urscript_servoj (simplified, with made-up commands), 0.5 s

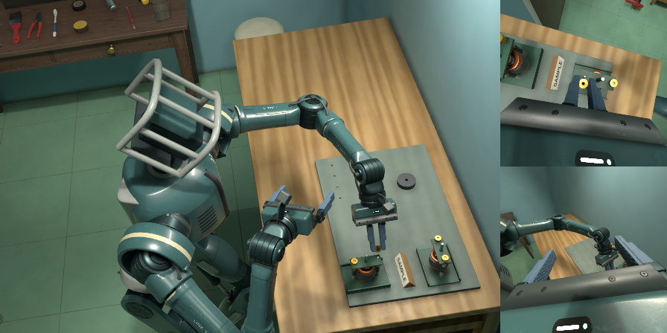R joints 60 28 -14 123 -86 78 -11, 385 -49 432, 22 94 -25, 96 -17 21, 110. L joints 78 31 -76 87 -92 65 -16, 551 40 134, 19 -50 -84, -93 -37 1, 16. Torso joints 358. Base. Camera 596 -992 1635, -22 63 -75, 97 23 -10
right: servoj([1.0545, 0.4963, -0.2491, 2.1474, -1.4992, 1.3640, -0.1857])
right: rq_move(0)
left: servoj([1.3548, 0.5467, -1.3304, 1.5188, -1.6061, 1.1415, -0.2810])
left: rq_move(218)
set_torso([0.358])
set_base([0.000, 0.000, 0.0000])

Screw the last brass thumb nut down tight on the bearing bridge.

left: servoj([1.3602, 0.5106, -1.3388, 1.4944, -1.6211, 1.1384, -0.2683])
left: rq_move(232)
set_base([0.000, 0.000, 0.0002])
